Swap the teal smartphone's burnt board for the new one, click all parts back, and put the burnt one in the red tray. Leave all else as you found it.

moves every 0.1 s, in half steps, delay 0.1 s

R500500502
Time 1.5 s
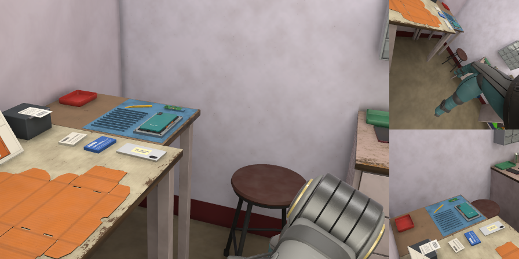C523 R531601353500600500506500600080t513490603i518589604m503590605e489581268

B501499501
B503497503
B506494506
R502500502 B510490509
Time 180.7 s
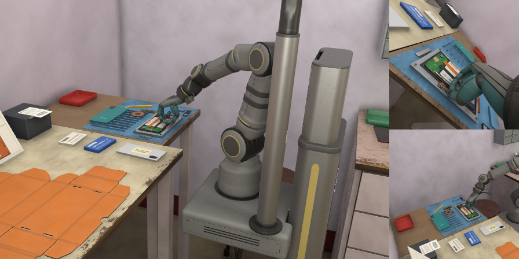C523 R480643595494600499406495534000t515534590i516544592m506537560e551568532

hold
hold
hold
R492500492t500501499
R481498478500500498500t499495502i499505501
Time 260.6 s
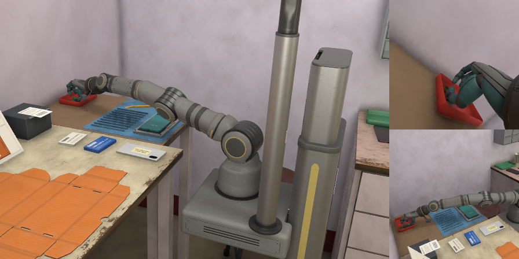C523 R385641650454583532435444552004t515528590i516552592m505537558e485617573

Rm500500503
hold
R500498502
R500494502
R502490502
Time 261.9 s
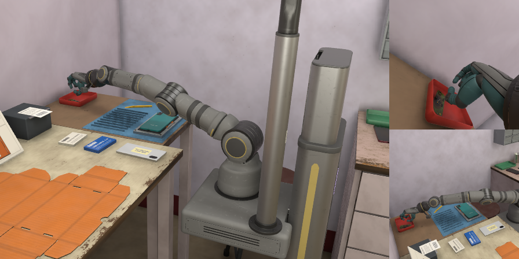C523 R386633649454583532435444552005t515527590i515552592m506536563e486612572

hold
hold
R511494493t500497500i500503500
R522486487t499491502i499509500
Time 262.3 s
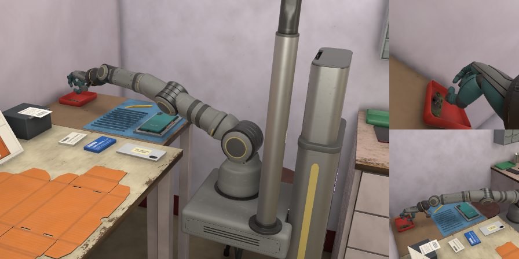C523 R386632649454583532435444552005t515527590i515552592m506536563e486612572

R545474472t498487501i498514500
R564464457t498485502i498516502
R579458441t499484507i499517509
R587454431t500484511i500517513
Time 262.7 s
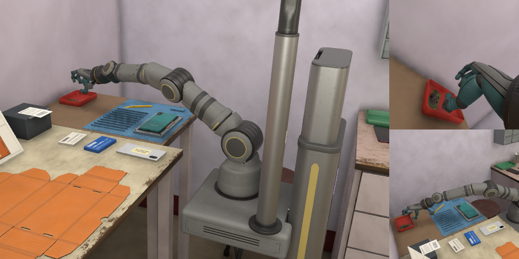C523 R393628645453582533436443552027t513512592i513568593m506536563e490599568

R589452429t501481510i501514509
R586454434t501485505i501508503
R570462446t500492501i500505500
R553474462t499497499
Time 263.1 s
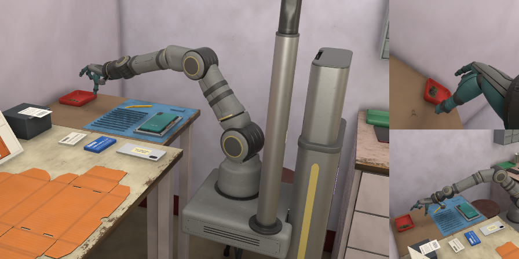C523 R406621635454582533436443552058t514491604i513586604m506536563e507581565

R532486477
R516494490i500501500
hold
hold
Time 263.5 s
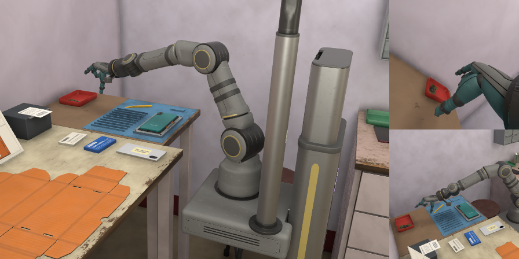C523 R411618631454583532435444551060t513490603i513589604m506536563e514576562

hold
hold
hold
hold
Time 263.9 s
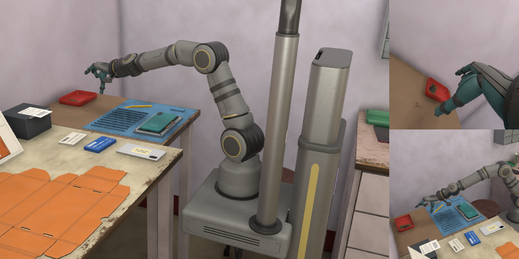C523 R411618631454583532435444552060t513489603i513588604m506536563e514575561

R500500502
hold
hold
R500500502
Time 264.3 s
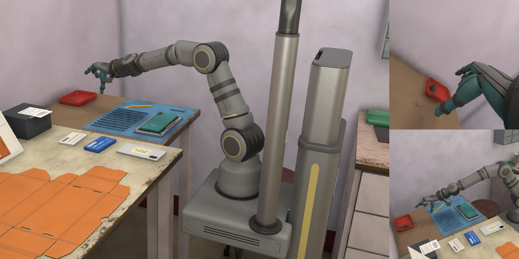C523 R411618631454583532435444552060t513489603i513588604m506536563e514576561

hold
hold
hold
hold
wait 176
done
